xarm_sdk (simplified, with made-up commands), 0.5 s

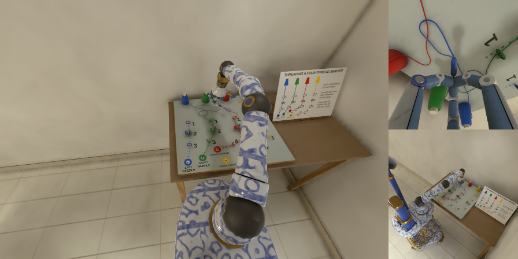R 704 -74 844, 10 10 -99, -35 94 6, 0, tips 0 -7 133, 6 4 133, -6 4 134. Base. Head -6 51. Camera 15 142 1456, 62 -7 -78, -11 -99 0
arm.set_servo_cartesian([703.8, -74.5, 843.8, 176.5, 7.5, -160.1])
arm.set_gripper_position(0)
arm.move_thumb(0.0, -7.3, 133.2)
arm.move_index(6.4, 4.3, 133.2)
arm.move_middle(-6.3, 3.8, 133.7)
base.move(0.0, 0.0, 0.0)
head.move(-6.5, 51.4)

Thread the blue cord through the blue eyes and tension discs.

arm.set_servo_cartesian([703.4, -31.9, 846.0, 174.1, 9.4, -178.1])
arm.move_thumb(0.0, -3.8, 130.8)
arm.move_index(2.0, 1.4, 129.8)
arm.move_middle(-1.6, 0.8, 130.1)
base.move(0.0, -0.1, 0.0)
head.move(-6.4, 51.4)
